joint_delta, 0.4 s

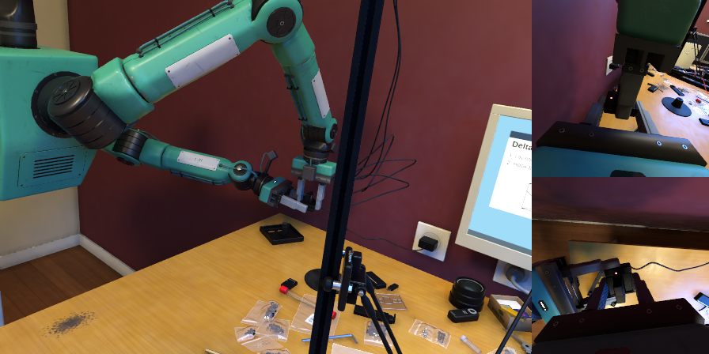R joints -45 146 3 94 -39 43 -7, 587 -452 91, -1 1 -100, 24 -97 -1, 43. L joints 58 -20 -78 51 -84 11 -44, 589 -444 82, 24 -95 -18, -97 -24 0, 52. Torso joints 511. Camera -332 -1020 509, 74 59 -31, 64 -76 9

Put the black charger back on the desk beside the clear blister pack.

R500500500500501501499490 L500500500500501501499522
